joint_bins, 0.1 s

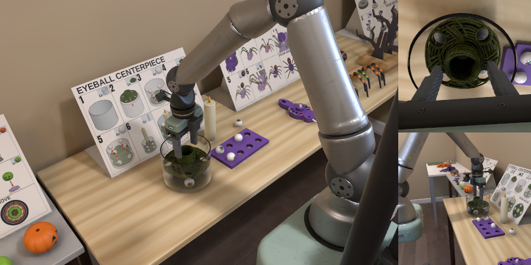R joints -5 24 11 113 -7 44 7, 485 116 114, 0 -1 -100, 24 -97 1, 65. Torso joints 509. Base. Camera -196 608 788, 63 -50 -60, -64 -76 -4

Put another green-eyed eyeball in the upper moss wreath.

135 122 129 126 131 141 116 82 128 128 128 128
